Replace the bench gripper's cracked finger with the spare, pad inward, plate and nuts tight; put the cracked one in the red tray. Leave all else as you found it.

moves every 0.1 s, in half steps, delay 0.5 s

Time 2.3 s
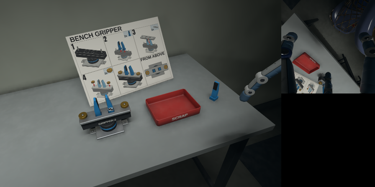C539 R573562312500600500425500434142t500418647i571541647m429541647e576477235

hold
R491500504500502500500t500506500i495497500m505497500
R478502511500506500500t500512500i490494500m510494500
R455504521500512500500i490494500m510494500
R433506534500518500500t500509499i491495499m509495499
R412508543500522500500t500506500i491495500m509495500
R400510548500526500500t500506500i490495500m510495500
R394510550501530502500t500506500i490494500m510494500
R393512552501530502500t500507500i490494500m510494500
R393516552501530502500t500507500i490494500m510494500
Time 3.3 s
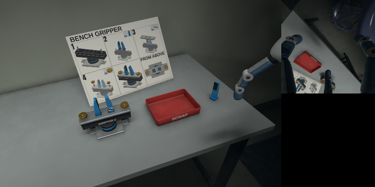C539 R564563317500600500420500440122t500430647i560534647m440534647e570475240

R391518554502528501500t500508500i490494500m510494500
R393520552501528502500t500508500i496498500m504498500
R393522552501530502500t500509500i496498500m504498500
R393524552501530502500t500509500i497498500m503498500
R395526553501528502500t500509500
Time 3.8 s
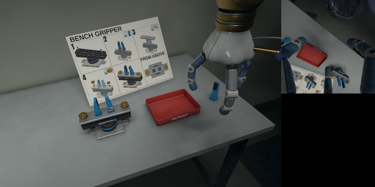C539 R537566330500600499407500463094t500440647i546526647m455526647e549475256

R395528551501528502500t500505499i491495498m509495498e419550547
R395530551501530502500t500518496i475485492m525485492e420556545
R400530548502528501500t500504499i495497499m505497499
R412528545501524502500t500498501i506504502m494504502
R431522535503520503500t500492502
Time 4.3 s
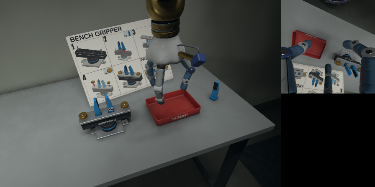C539 R509572345501600499401500489074t500454647i539522647m461522647e527484270

R450516526503514503500
R472508513501508502500i504502500m496502500
hold
hold
hold
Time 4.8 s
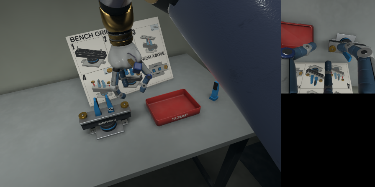C539 R485579357501600499401501512064t500458646i533519646m467519646e510499282

R499502502i499500500m501500500
R498510506t500506500i495497500m505497500
R499522510t500511500i490494500m510494500
R499540512t500510498i488493497m512493497
R499554510t500501500i499499500m501499500
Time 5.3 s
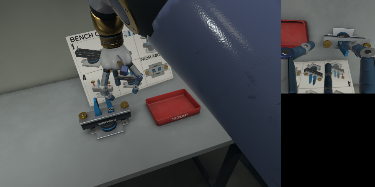C539 R481580358500600500401500516070t500457646i537521647m463522647e508501283

R500556506t500502500i498499500m502499500
R499548502t500511497i487493496m513493496
R500534500t500527489i468482483m532482483
R500522500t500500501i501500501m499500501
R502510501
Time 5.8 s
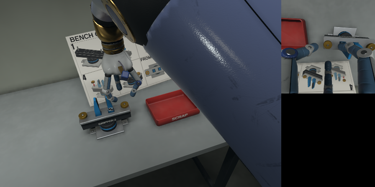C539 R481589361500600500401500516048t500467645i527516645m473516645e506505286

hold
R500504500i513508505m487507505
Ri504503501m496503501
Ri501501500m499501500
hold
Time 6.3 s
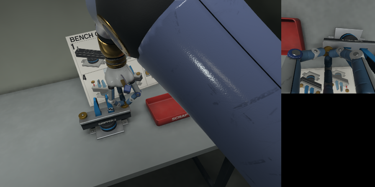C539 R481596361500600500401500516025t500475645i515509642m484509642e505507288

R498500499
R498504499
R498508499
R500510500
R500510500
R500508500
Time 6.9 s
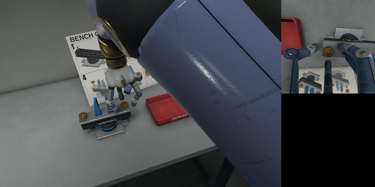C539 R481597361500600500401500516047t500469647i527516646m473516646e505507288

R500498500
hold
hold
hold
hold
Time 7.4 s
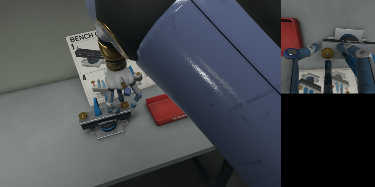C539 R480599361499600500401499516047t500469647i527516646m473516646e505508289

hold
R502498501500514500500t500505500i497498500m504498500
R502498501500528500500t500508500i494496500m506496500
R500498500500522500500t500512500i490494500m510494500
Rt500505500i491495500m509495500
Rt500505500i496498500m504498500
R500500500t500501500
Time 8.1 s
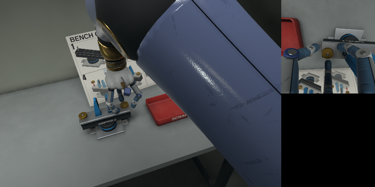C539 R480599361500600500401500517047t500469647i527516646m473516646e505508288

Rt500507498i494497497m506496497
Rt500510495i489494494m512493493
Rt500512495i488493494m513492493
R500500500500498500500t500512495i488492494m513492493
R500498500500482500500t500512495i488492494m513493494
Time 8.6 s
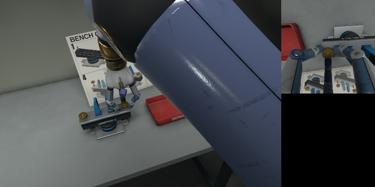C539 R481598361500600500404500529025t500480647i517510646m482510646e504508288

R500498500500464500500
R500498500500454500500t500512495i488492494m514492493
R500498500500448500500t500513494i487492493
R500500500500428500500m515492492
R500498500500408500500i486491493e514494508
R498498499500398500500t500515493i484490491m517490491
R498498499500404500500
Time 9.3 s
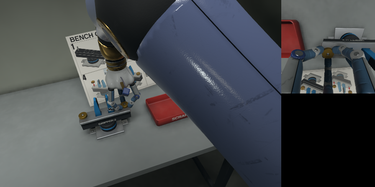C539 R481598361500600500401500512023t500481646i516510645m483510646e506508289

R500498500500438500500i483490491
R500498500500476500500
hold
hold
hold
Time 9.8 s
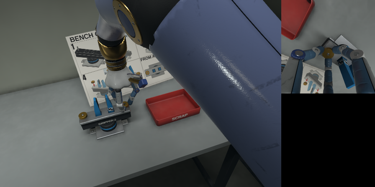C539 R481598361500600500420500441022t500481646i517509645m484510646e510506291

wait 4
Rt500508497i491495496m508494496
Rt500499500i499500500m501500500
Ri501500500m499500500
Rt500499500i501501500m499501500
Rt500499499i501501499m498501499
Rt500498500i502501500m498501500
Rt500490500i508505500m492504500
Rt500491500
Rt500493500m493503500
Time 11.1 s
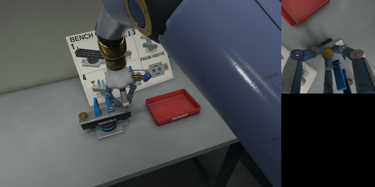C539 R481598361500600500432500427027t500479647i519511646m482511646e511506292

hold
hold
hold
R497498503
R495498509
R495500511
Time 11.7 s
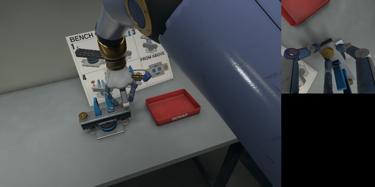C539 R481598361500600500432500427045t500469647i527515646m474515646e511506292

hold
hold
hold
R506500516
R513500530
R512500534
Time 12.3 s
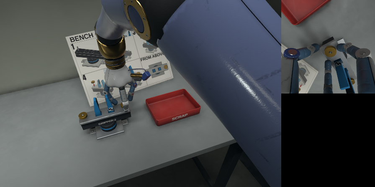C539 R480598363500600500432500427046t500469647i527515646m474515646e510507293

R505500535i496495500
R494500531
R484502529i488494498
R475502518i486496497
R471500507i487497497
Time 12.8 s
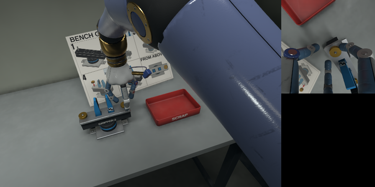C539 R481598367500600499432500427051t500469647i533520647m474515646e511510296

R473500493
R477500484i495503500
R486500476i498506501
R495502472i502509502
R506502470i506510503
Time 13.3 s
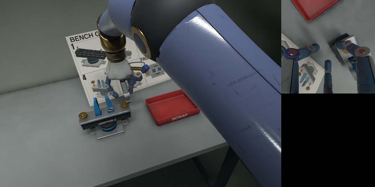C539 R478598373501600499432500427043t500469647i526509645m473515646e510517301

R515502475i510509504
R524502481i513508504
R529500493i514504504
R528500505i511500502e505492497
R523500516i507497501
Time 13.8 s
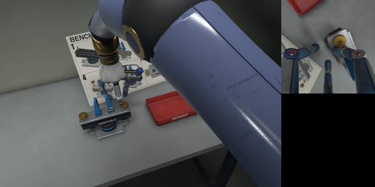C539 R475598367500600500432500427038t500469647i515513643m473515646e509513297

R514500524i502497500
R507500529i499494500
R493500527i495492499
R483500524i490490498
R476500519i486492497
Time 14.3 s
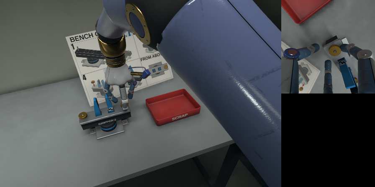C539 R481598366500600500432500427051t500469647i532524648m473515646e510509295

R471500509501500502500i484493497
R470502494i485500497
R474502483
R482502475i494507500
R494502469i500507502
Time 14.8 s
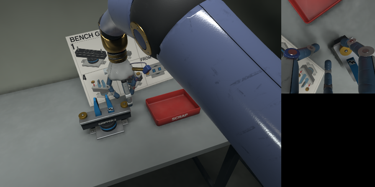C539 R480598373501600499432500427050t500469647i536512647m473515646e510515300

R506502470i504509503
R515502473i509509504
R524502481i513508505
R527502491i516505505
R528500505i514501503
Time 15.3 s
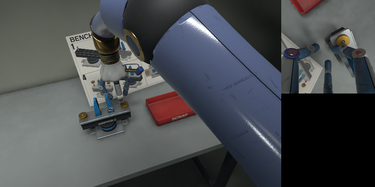C539 R475598369500600500432500427037t500469647i516510643m473515646e508514298

R525500515i511497502
R516500525i506495500
R507500529i500494500
R494500530i496492499
R485500525i491491498
